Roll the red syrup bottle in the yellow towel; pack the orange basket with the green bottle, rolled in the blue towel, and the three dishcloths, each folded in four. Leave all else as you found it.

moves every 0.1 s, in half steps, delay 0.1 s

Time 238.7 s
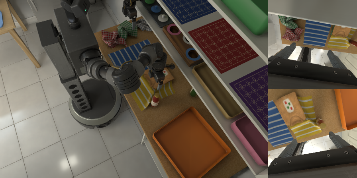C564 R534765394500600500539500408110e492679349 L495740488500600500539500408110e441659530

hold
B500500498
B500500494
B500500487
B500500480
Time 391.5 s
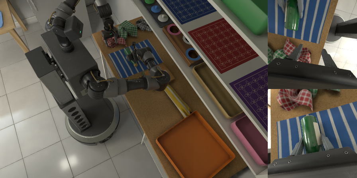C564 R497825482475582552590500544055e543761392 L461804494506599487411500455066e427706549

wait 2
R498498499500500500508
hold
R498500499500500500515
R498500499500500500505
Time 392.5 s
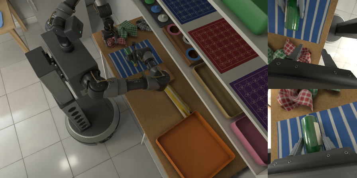C564 R497825482475582552590499544060e543761392 L461804494506599487411500455066e427706549

R500500500500500500509
hold
hold
hold
hold
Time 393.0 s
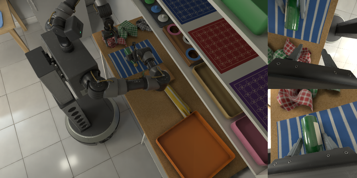C564 R497826482475582552590500544069e543761392 L461804494506599487411500455066e427706549

hold
R500488500 L500504497
R501476498 L500508493502500501495
R502462497 L501514488504500501500
R504454495 L502518484506500502491
R505448494 L502520481506500502500
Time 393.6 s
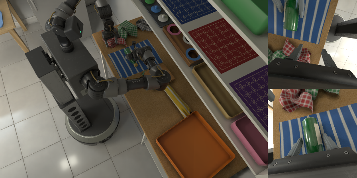C564 R497822482475582552590500544069e543758392 L461805493506599489411500455064e430707547

R504452491500500500497 L502522481508500503497
R504466488496500499500 L501520486
R504484485492500497500 L501518488505502504500
R499496482488498496500 L502516491503500502500
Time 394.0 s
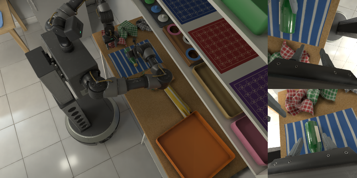C564 R498812480475582551590500544066e544752391 L462809489504600493411500455054e437709542

R495502476485500494495 L500516490503500502496
R493502470484500491500 L499514492
R489502464484500491500 L499512492504500501500
R484502461483500492500 L499510492
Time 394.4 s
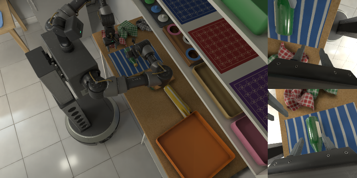C564 R497812474480588542590499544061e544746394 L462813487502600495411500455050e442712539

R481502458483500492495 L499510492504500501495
R480502457483498492500 L500510493
R478502456483498492497e491468526 L500510493502500501500e509504494
R478502456483500492500e490456527 L499510494502500501500e511504488
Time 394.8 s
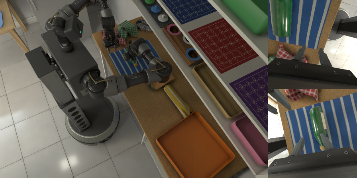C564 R494813467484593533589500545056e543743397 L462815486502600498411500455045e444712537

R476502455483500492500e483448532 L499510494503500502496
R477502458483500492500e486454532 L499512494
R478504459483500492495e480460537 L499514494502500501500
R480506460483500492500e480462537 L501514496
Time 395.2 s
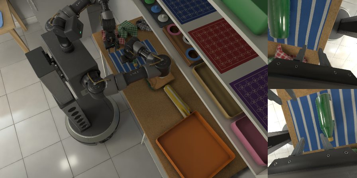C564 R489813457490597521590500545048e540732404 L462817485500600499411500455041e447714534

R480510460483500492496e480468537 L502516497502500501500
R477518460483500492500e479482542 L504516495
R477532460483500492497e474492548 L502518494
R479544464483498492500e474506551 L502520494
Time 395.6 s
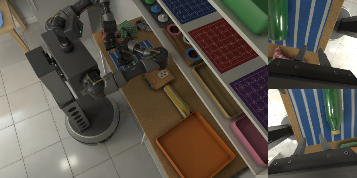C564 R486815450494599512590500544044e537728410 L462820484500600500411500455041e449716533

R484546471485498494500e475518546 L502522497
R490546480489500494500e478518539 L501528498
R494540491492500497500e483508530 L500530500
R500530497e490506517 L500528500
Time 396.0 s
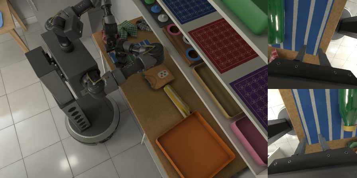C564 R482824444499600501589500545041e532730419 L463825483500600500411500455041e451720532

R500522500 L500522500
R500514500 L500514500
hold
R500500500
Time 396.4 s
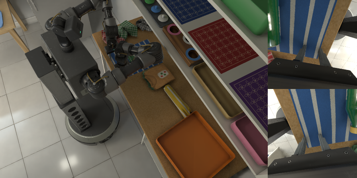C564 R482829444500600500589500545041e531732422 L463830483500600500411500455041e452725532

hold
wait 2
R500502500 L500502500
R500504500 L500504500
R500506500 L500506500
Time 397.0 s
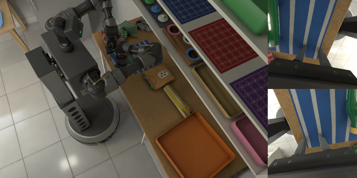C564 R482830444500600500589500545041e531732422 L463830483500600500411500455041e452725532

R500504500500500500490 L500504500500500500491
hold
L500504500
R498504499 L498504499500500500497
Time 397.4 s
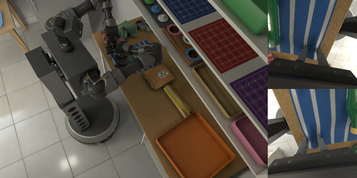C564 R482830444500600500589500545031e531733422 L463830483500600500411500455032e452725532

hold
hold
R498504499500500500492 L498506499499500502494
hold
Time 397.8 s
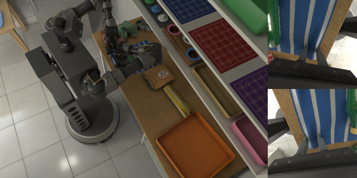C564 R482830444500600500589500545031e531733422 L463830483500600500411500455024e453725532

R498504499499500502492 L498504499500500500497
hold
R500504500500500500497
R500504500500500500500
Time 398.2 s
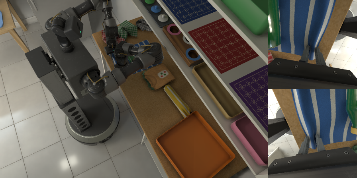C564 R482830444500600500589500545021e531733422 L463830483501600500411501455021e453725532

R498504499500500500493 L498504499499500502493
hold
L499506502
hold
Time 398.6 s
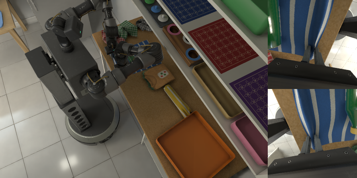C564 R482830444500600501589499545014e531733422 L463830483500600500411500455015e452725532

R498504499499500502493 L499504502500500500493
R498504499499500502493 L500504500500500500493
L497506500
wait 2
L497504500
